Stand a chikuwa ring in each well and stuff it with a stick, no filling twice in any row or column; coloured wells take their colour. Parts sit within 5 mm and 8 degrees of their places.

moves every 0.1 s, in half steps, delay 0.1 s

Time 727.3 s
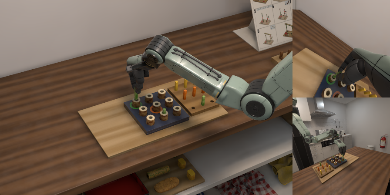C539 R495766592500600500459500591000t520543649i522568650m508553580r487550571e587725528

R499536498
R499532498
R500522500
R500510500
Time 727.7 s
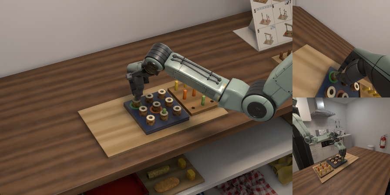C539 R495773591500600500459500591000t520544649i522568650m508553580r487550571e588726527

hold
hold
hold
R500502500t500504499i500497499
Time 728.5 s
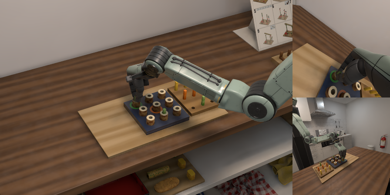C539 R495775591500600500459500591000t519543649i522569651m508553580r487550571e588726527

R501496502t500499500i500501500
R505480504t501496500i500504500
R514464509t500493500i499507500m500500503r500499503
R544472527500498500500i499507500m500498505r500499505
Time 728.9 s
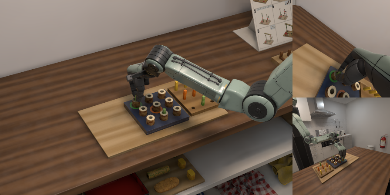C539 R496773592500600500459500591002t520541649i522571650m508553580r487550571e589726527

R574490545500496500500r500499506
R585498554500496500500m500499504r500499505
R588500555500496500500
R587500553500496500500m500500503
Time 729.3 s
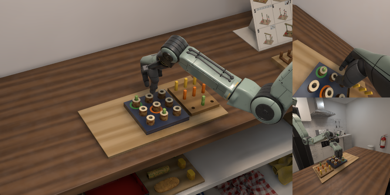C539 R509769600500600500457500590010t519535649i521577650m508551586r487549578e597729528

R585500552m500501502
R585502552500498500500
R587502553499496498500t500500499m499501502
R585500554
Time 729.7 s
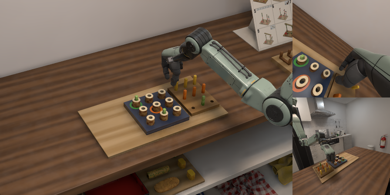C539 R529769612499600500455500589011t519535649i521578650m508552588r487548579e607731529

R579500551502496499500
R568500543
R554502533500498500500
R534506521
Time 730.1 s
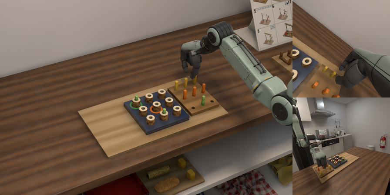C539 R546769624500600500452500588011t520535648i521578650m507552590r487548579e612732530

R519512510
R507508505
hold
hold
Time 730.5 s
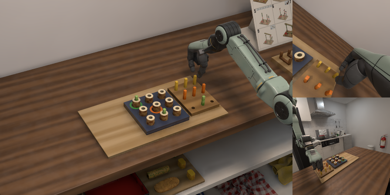C539 R552771627499600500451500587011t520535648i521578650m507552590r487548579e614732531

hold
R500510500t500503501i500495500
R500520500t500504501i500494500
R500522500t500505500i501493500
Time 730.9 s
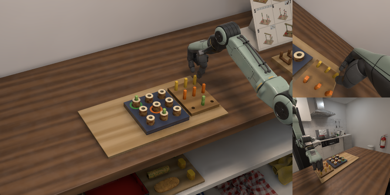C539 R551773627500600500451500587008t520536649i521575651m507552590r487548579e614732531

R500520500t500506500i501493500
R500514500t500506500i501494500
R500508500t500505500i501493500
R500504500t500502499i500497499
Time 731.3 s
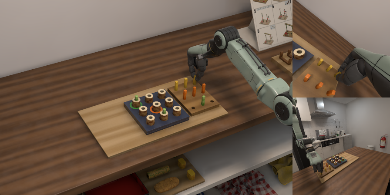C539 R551776627500600500451500587000t520542649i522568651m507552590r487548579e614732530

R500500500t501505498i501493497m501500497r500500498
R500478500i501493497m501499496r500500496
R498454496500502500500t501507498i501497498
R490438476i500499499m500500496r500500496
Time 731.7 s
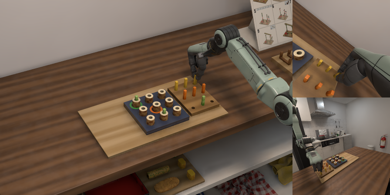C539 R551773627500600500452500588000t519539649i522563651m508552587r487548576e614732530

R479432452500504500500
R469452428499504498500i500499499m500500496r500501497
R461478410499504498500
R458494404499504498500i500499499m500501497r499501498
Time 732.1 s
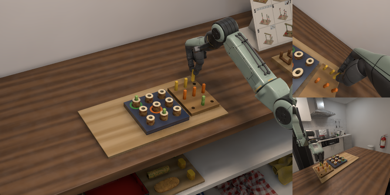C539 R546762615500600500454500589000t519539649i522563651m508552582r487549572e614733527

R458500404498504501500
R457502407498504501500
R460504412
R467506425497504499500
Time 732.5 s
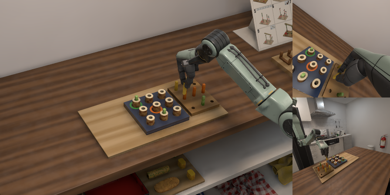C539 R537761594500600501457499590000t519539649i522563651m508553580r486550571e616735518

R474510439498504501500
R482512462
R491514480
hold
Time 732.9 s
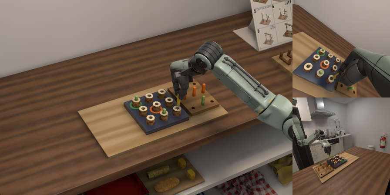C539 R532763582500600501459499591000t519539649i522563651m508553580r486550571e618735514

R499502498
hold
hold
R498504501
R496508502t502509498i500500499r500501500
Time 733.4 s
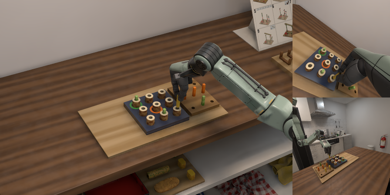C539 R532764581500600500459500591000t519539649i522563651m508553580r486550571e618735514

R498514501
R500520500
R500530500
R500536500500502500500
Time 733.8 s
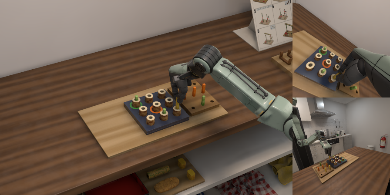C539 R531767582500600500459500591000t520540649i522564651m508553580r486550571e618735513

R500532500
R500522500
R500510500
hold
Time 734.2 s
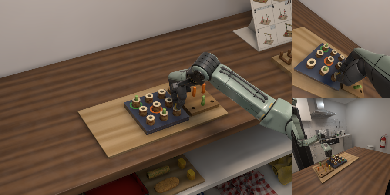C539 R531774582500600500460500592000t520540649i522564651m508553580r486550571e620735513

R502500499
hold
Rt502507498i500501500
Rt501502499i500499500
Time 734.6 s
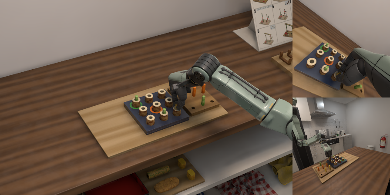C539 R531774582500600500460500592000t520540649i522564651m508553580r486550571e620735512

R500502500t500499500i500501500
hold
R500502500t500499500i500501500
Ri499503501
